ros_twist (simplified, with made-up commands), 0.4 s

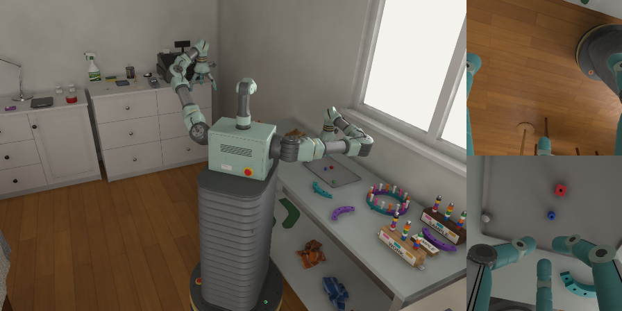R 460 -354 112, -1 -1 -100, -83 -55 1, 22, tips 0 -19 147, 16 9 146, -17 10 147. L 499 415 398, 0 0 -100, 0 -100 0, 142, tips 0 82 147, 71 -41 147, -71 -41 147. Base. Camera -1323 -427 1044, 82 29 -49, 34 -94 2

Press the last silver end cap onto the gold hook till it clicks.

right_twist: {linear: {x: 0.108, y: 0.159, z: -0.085}, angular: {x: 0.00, y: 0.00, z: 0.39}}
right_gripper: {position: 0.022}
right_thumb: {thumb_x: 0.000, thumb_y: 0.000, thumb_z: 0.000}
right_index: {index_x: 0.000, index_y: 0.000, index_z: 0.000}
right_middle: {middle_x: 0.000, middle_y: 0.000, middle_z: 0.000}
left_twist: {linear: {x: 0.000, y: 0.001, z: 0.000}, angular: {x: 0.00, y: 0.00, z: 0.00}}
left_gripper: {position: 0.142}
left_thumb: {thumb_x: 0.000, thumb_y: 0.000, thumb_z: 0.000}
left_index: {index_x: 0.000, index_y: 0.000, index_z: 0.000}
left_middle: {middle_x: 0.000, middle_y: 0.000, middle_z: 0.000}
cmd_vel: {linear: {x: 0.000, y: 0.000}, angular: {z: 0.000}}
